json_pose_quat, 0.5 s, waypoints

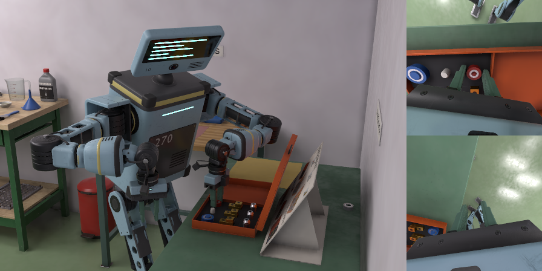R 378 -378 1006, 0 0 -100, -57 -82 0, 31. L 344 -8 916, 0 0 -100, -17 98 0, 38. Base. Camera 1430 -1284 1739, -64 70 -32, 74 67 0
{"right": {"position": [0.378, -0.378, 1.006], "rotation": [0.002, -0.954, 0.301, 0.001], "gripper": 0.031}, "left": {"position": [0.344, -0.008, 0.916], "rotation": [0.000, 0.088, -0.996, -0.001], "gripper": 0.038}, "base": [0.000, 0.000, 0.000]}

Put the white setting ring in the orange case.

{"right": {"rotation": [0.003, -0.953, 0.301, 0.000]}, "left": {"position": [0.344, -0.007, 0.939], "gripper": 0.041}}
